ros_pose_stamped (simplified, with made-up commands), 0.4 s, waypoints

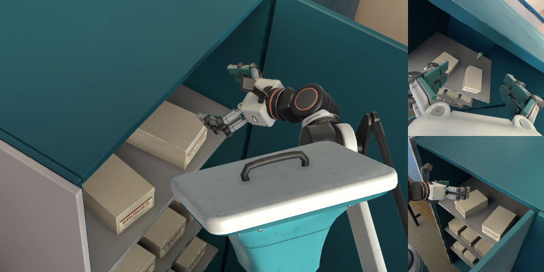R 434 -44 395, 84 22 -50, 39 -88 27, 120. Camera -309 641 1453, 48 -43 -76, -59 -80 7
pose: {position: {x: 0.4340, y: -0.0436, z: 0.3951}, orientation: {x: 0.830, y: 0.245, z: 0.501, w: 0.012}}
gripper: {position: 0.1198}

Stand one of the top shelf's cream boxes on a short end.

pose: {position: {x: 0.4660, y: -0.0580, z: 0.3178}, orientation: {x: 0.847, y: 0.363, z: 0.359, w: 0.146}}
gripper: {position: 0.0979}
